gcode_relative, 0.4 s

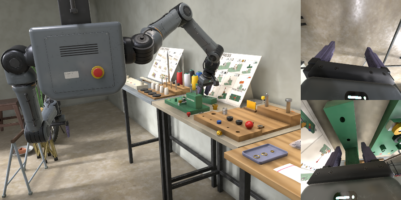R 402 -647 846, 39 16 -91, -37 93 0, 62. L 469 220 673, 0 0 -100, 0 100 0, 94. Base. Camera -1126 -71 1268, 95 -16 -26, -19 -98 -7

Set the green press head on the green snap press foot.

T1 G91 G1 X0.9 Y0.2 Z-15.9 A-0.4 B-0.1 C0.5 S61.6
